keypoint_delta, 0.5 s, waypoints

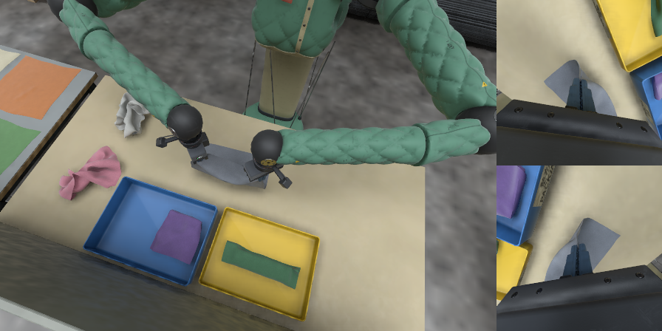R -143 703 331, 0 100 0, -44 0 90, 2. L 69 702 261, 0 100 0, -90 0 -44, 2. Base. Camera 847, 3 92 40, 100 -4 0

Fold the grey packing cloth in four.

R505528531497500504501500496 L508529538505501501497501497 B500500500
